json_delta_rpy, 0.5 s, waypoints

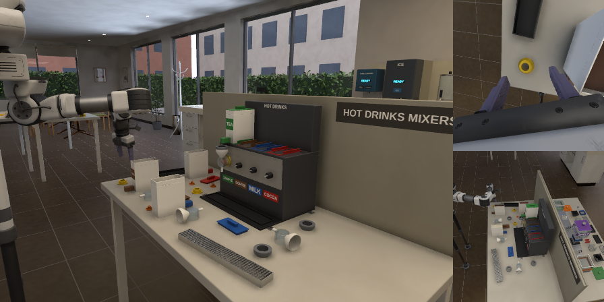R 637 239 889, 14 20 -97, 34 -93 -14, 70. Base. Camera 142 -1252 1246, 59 78 -21, 80 -60 0

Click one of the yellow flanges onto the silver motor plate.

{"arm": {"position": {"x": -11.9, "y": 31.9, "z": -87.3}, "rotation": {"roll": -11.0, "pitch": 7.3, "yaw": -5.6}, "grip": 0.54}, "base": {"forward": 0.0, "left": 0.1, "turn_left": 0.0}}
